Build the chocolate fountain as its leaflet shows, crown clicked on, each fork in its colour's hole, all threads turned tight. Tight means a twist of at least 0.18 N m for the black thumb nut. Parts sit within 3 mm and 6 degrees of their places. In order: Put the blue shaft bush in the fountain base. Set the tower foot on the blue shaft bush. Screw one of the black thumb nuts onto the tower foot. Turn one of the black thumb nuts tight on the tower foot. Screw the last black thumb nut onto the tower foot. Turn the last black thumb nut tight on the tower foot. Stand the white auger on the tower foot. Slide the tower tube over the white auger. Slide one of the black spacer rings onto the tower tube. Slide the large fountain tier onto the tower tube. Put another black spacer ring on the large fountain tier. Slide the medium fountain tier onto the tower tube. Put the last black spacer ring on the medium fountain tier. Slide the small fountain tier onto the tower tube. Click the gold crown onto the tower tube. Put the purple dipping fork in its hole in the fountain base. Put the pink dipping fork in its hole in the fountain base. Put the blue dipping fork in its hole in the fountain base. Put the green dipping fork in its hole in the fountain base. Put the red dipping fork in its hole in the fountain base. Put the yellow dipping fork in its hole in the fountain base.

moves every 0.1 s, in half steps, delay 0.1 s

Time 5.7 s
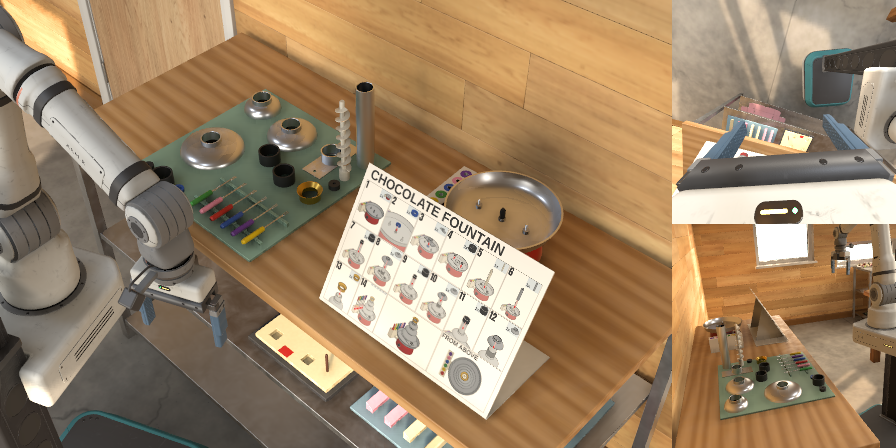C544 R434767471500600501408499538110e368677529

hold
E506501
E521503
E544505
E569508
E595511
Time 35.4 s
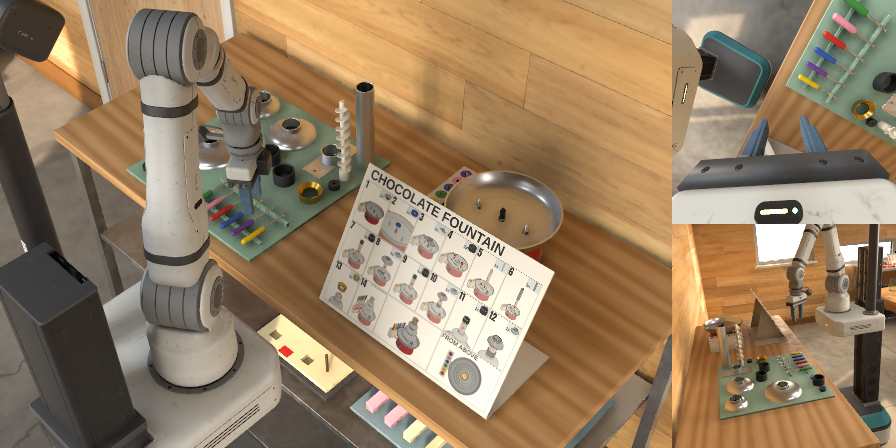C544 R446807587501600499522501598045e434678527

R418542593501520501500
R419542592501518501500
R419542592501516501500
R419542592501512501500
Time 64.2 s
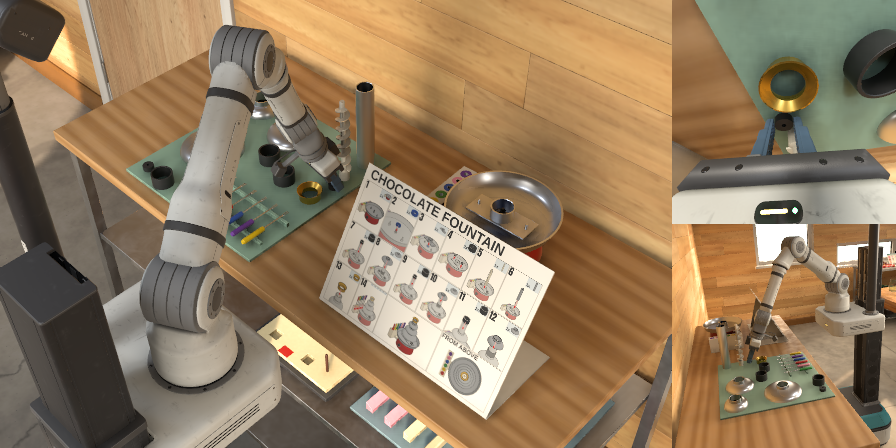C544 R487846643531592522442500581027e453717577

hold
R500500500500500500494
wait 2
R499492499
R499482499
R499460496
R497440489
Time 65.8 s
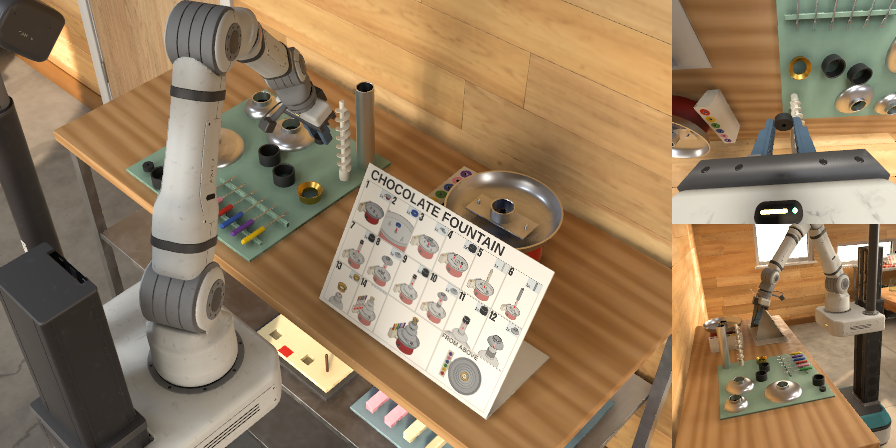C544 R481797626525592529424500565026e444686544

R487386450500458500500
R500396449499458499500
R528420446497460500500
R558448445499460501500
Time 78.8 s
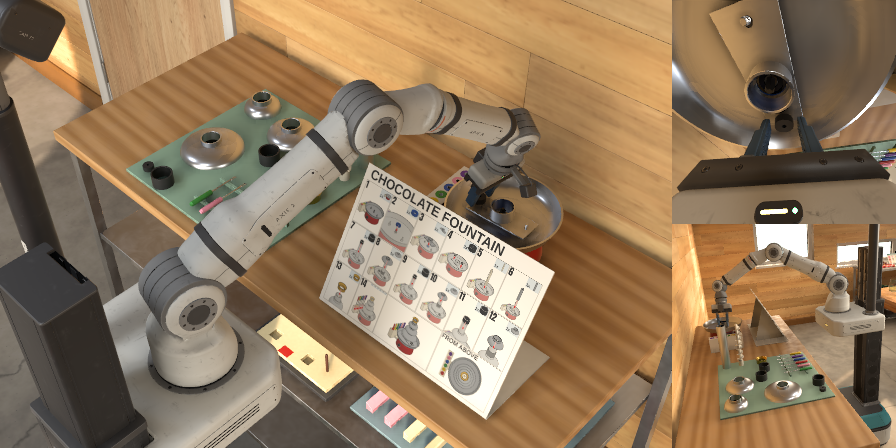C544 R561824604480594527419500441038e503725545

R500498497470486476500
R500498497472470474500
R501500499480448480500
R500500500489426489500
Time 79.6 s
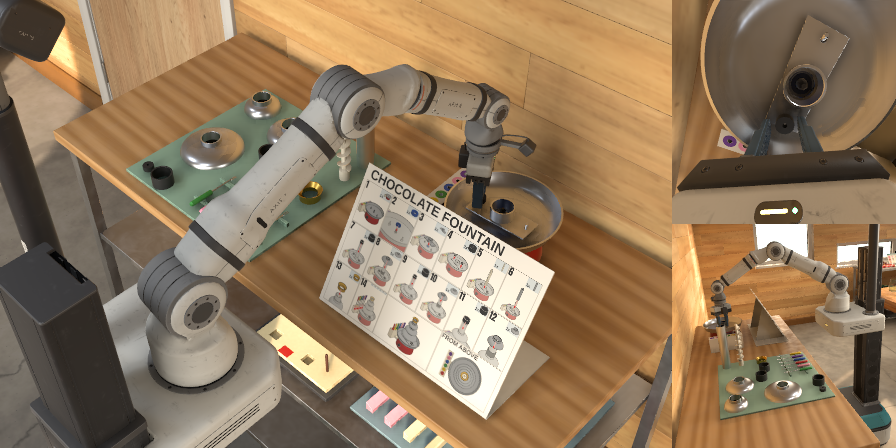C544 R561824604500600500484500401038e496723552

R501500499500442500500
R500500500500466500500
R499500501500484500500
hold
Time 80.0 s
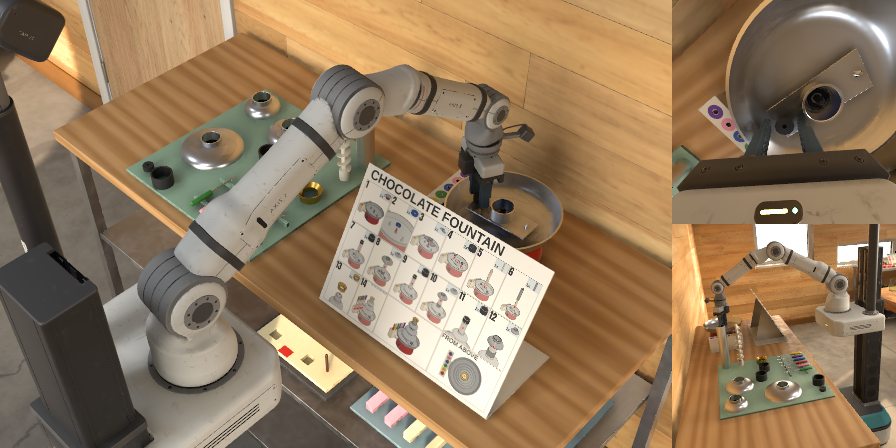C544 R561824604501600500530500404038e496723552

hold
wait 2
R500498497500500500484
hold
R500500500
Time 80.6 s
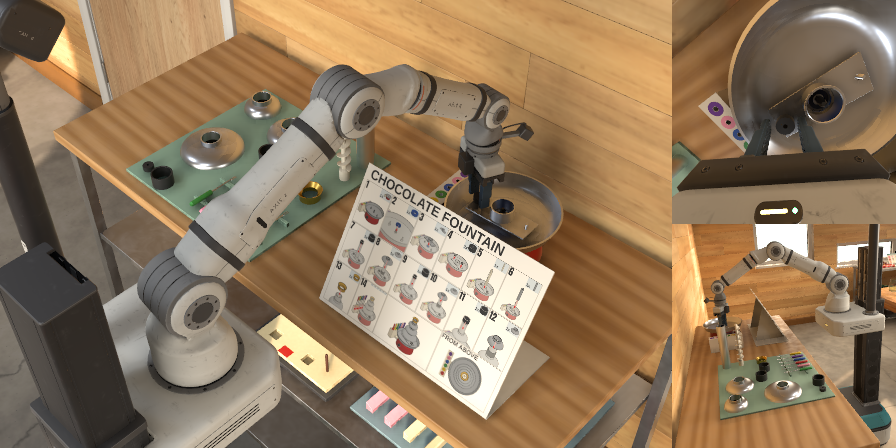C544 R561824604500600500532500405035e496723552

hold
R500500503500500500493
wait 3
R500500503500548500500
R500500503501596501500
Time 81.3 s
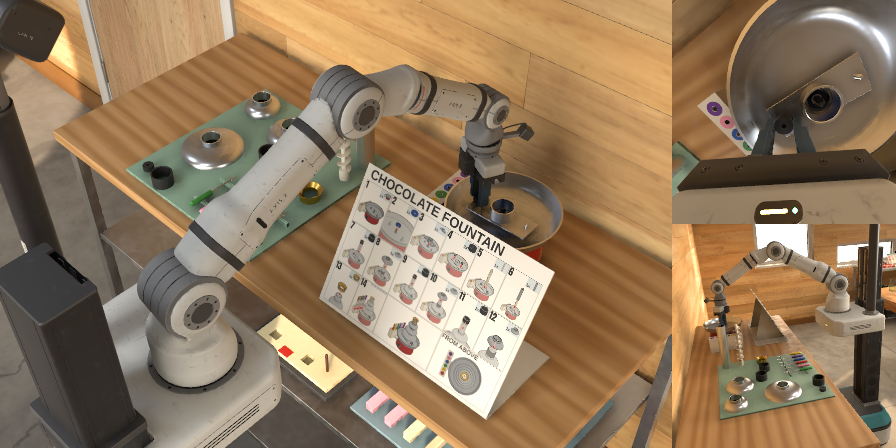C544 R561824603500600500532500405026e496723552

R499500501503614500500
R499500501503616500500
R499500501503616500500
R499500501503616500500
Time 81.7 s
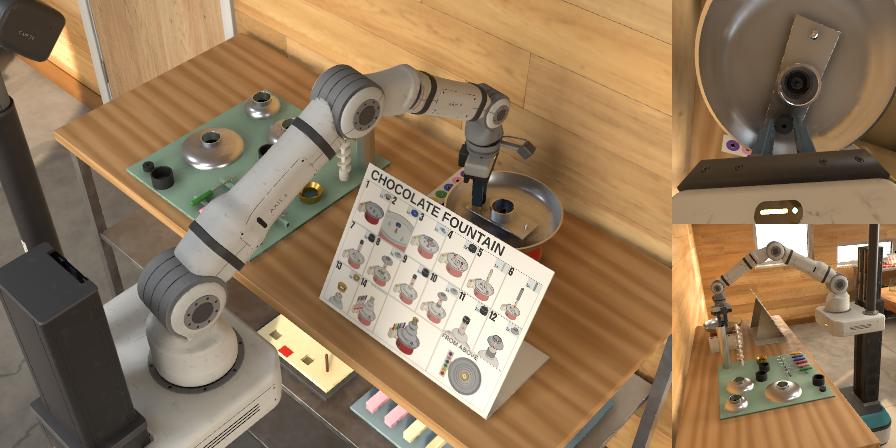C544 R561824604500600500455500411026e496723552

R500500500503616500500
R499500499503616500500
R497500500503616500500
R497500500500616500500
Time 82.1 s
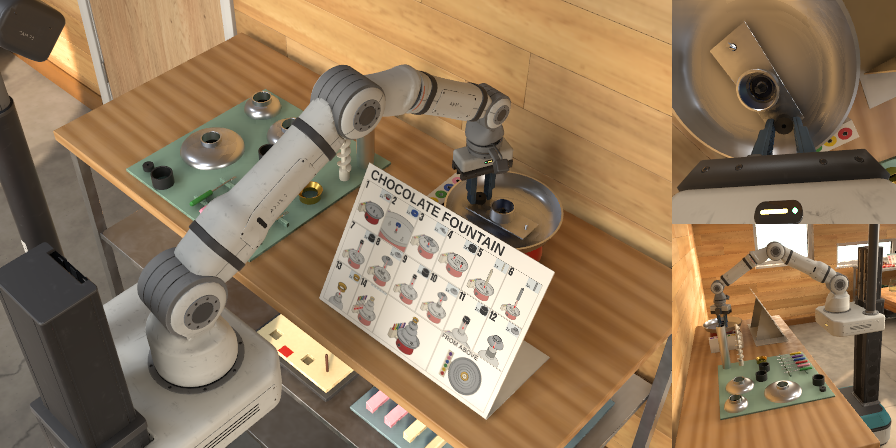C544 R562824604500600500403500477026e496723552

R497500500500616500500
R496500499501614501500
R496500499503614500500
R494500500503616500500
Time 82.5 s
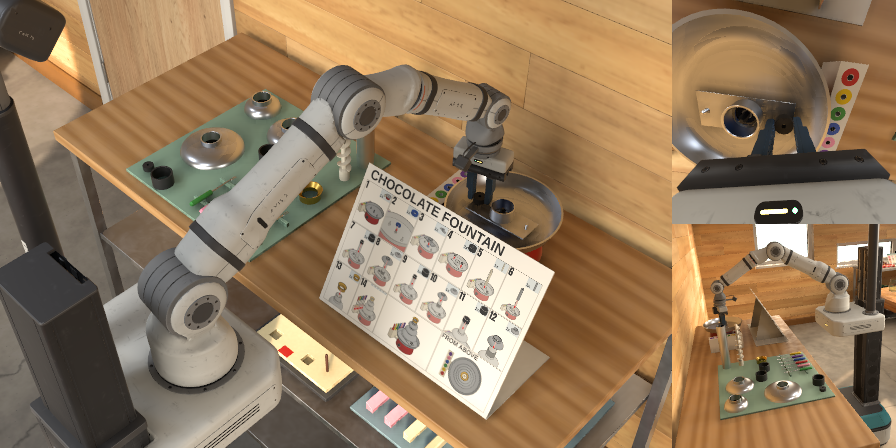C544 R562824604501600500420501560026e496723552

R494500500501616501500
R494500500503616503500
R494500500503616503500
R494500503503614503500
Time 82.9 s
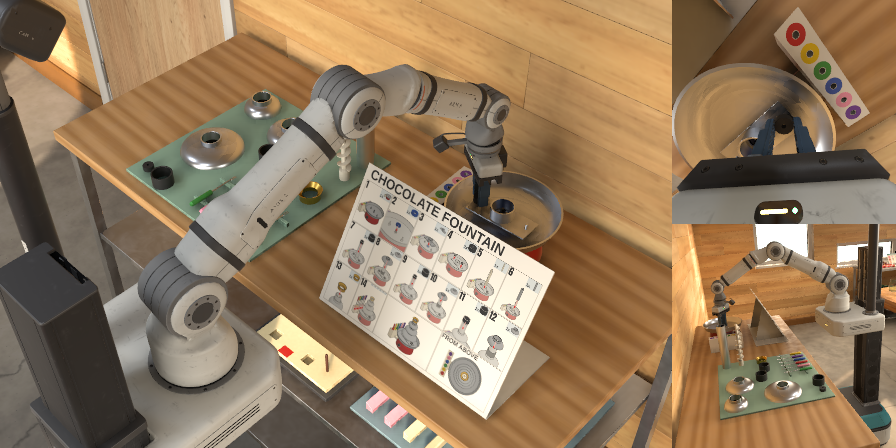C544 R562824603501600499495501600026e496723552

R494500503503614500500
R494500503503616500500
R494502503504616501500
R496502504504614501500
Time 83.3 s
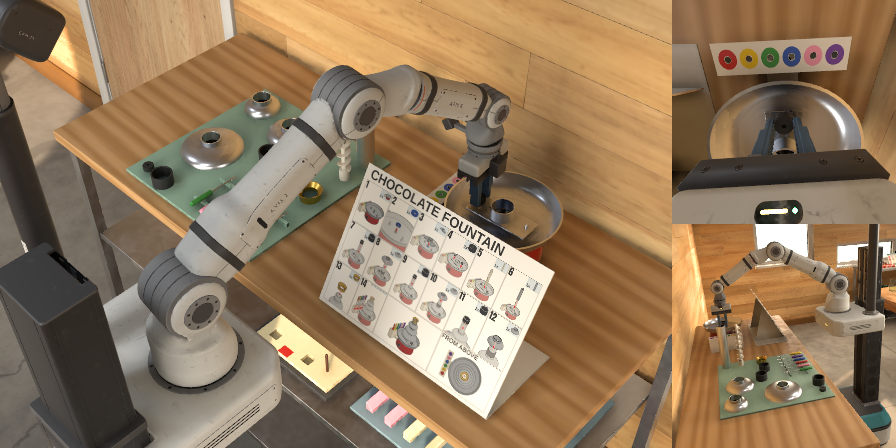C544 R562824603501600499573500568026e496723552

R496502504503614500500
R496502504503616500500
R496502504503616500500
R497502503503608500500
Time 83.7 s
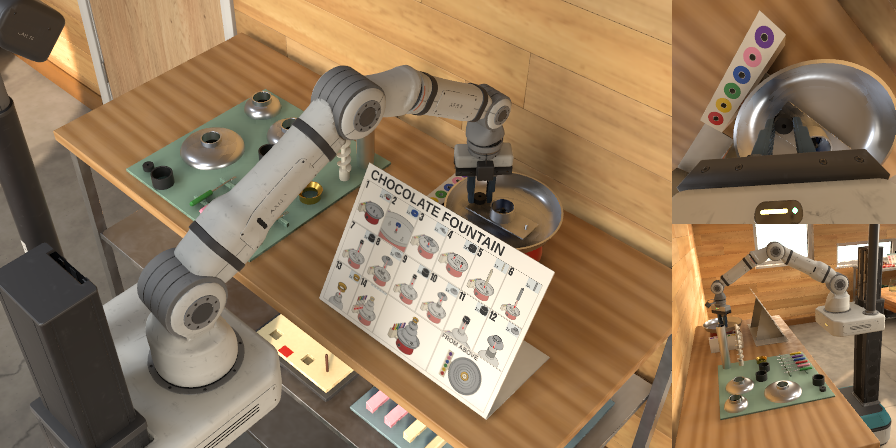C544 R562824603500600499599500488026e496723552

R499502504501566499500
R499500504500524500500
hold
hold
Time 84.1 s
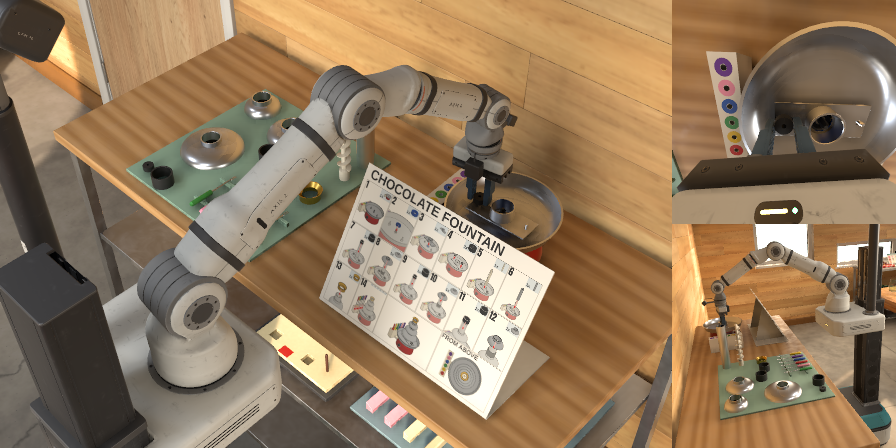C544 R561824603500600500581499441026e496723552

R500500500500500500500
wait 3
R500500500500500500510
R500500500500500500509
hold
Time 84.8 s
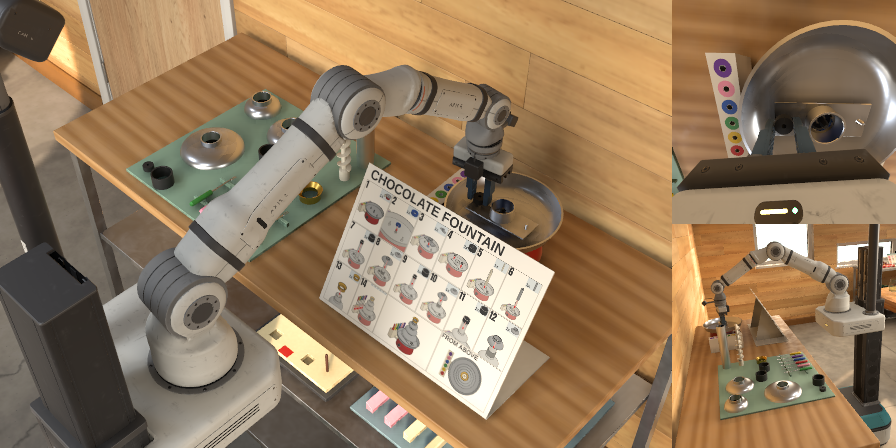C544 R561824603500600499580500440027e496723552

hold
R500498500500496500500
R499500501500458500500
R499500501500412500500
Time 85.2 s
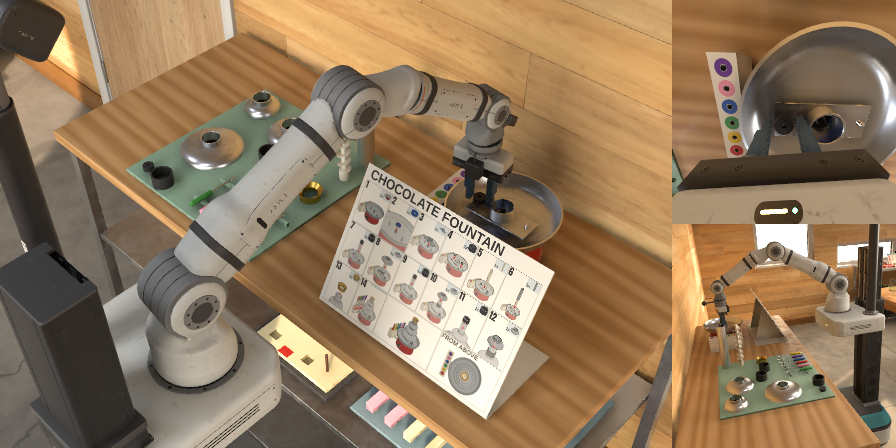C544 R562824603500600499583500444035e496723552

R499500501500388500500
R500500500500384500500
R500500500499382499500
R500498500499382499500
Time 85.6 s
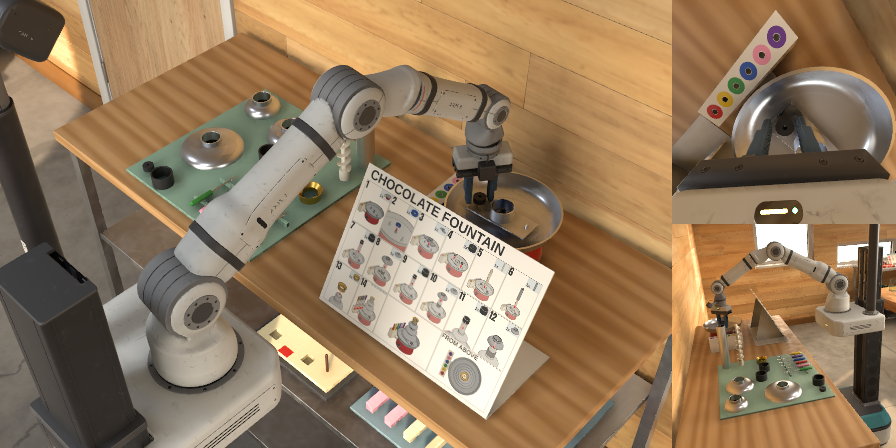C544 R561824604500600500597500523035e496723552

R500498500499384501500
R499500499499384501500
R499500499499382499500
R500498500499382499500
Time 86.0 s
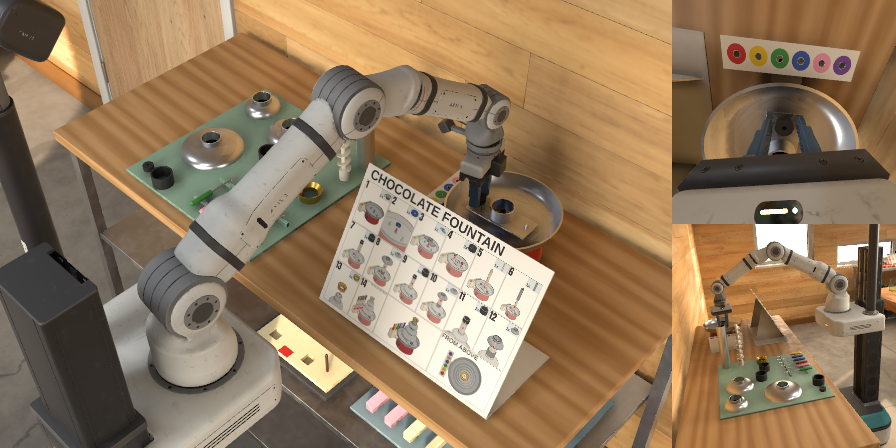C544 R561824603500600500544500590035e496723552

R500498500499384499500
R500500500499384501500
R500500500499382501500
R500500500499382499500
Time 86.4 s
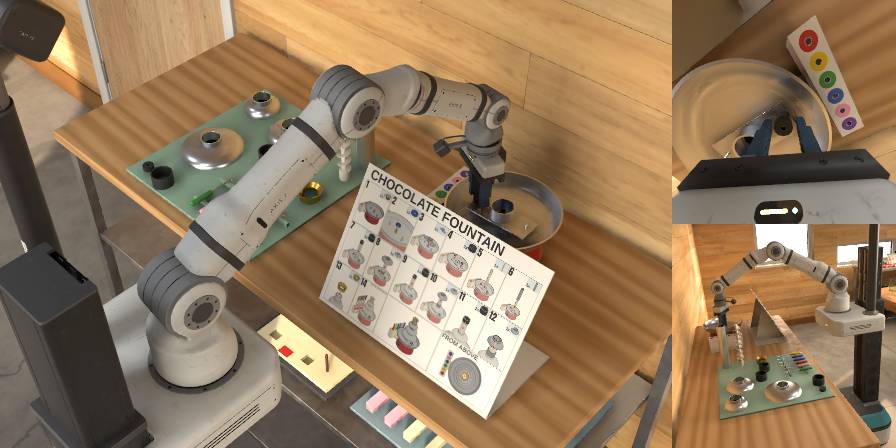C544 R561824604500600500458500591035e496723552

R499500499499384499500
R499498499497384500500
R500498500497384500500
R500500500500382500500
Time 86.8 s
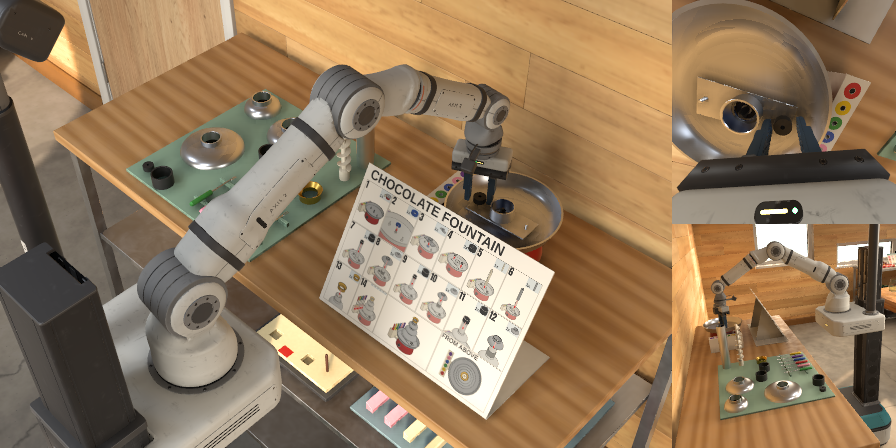C544 R561824603500600500403501525035e496723552

R500500500500382500500
R501500499499384499500
R500500500499384499500
R500498500497382500500
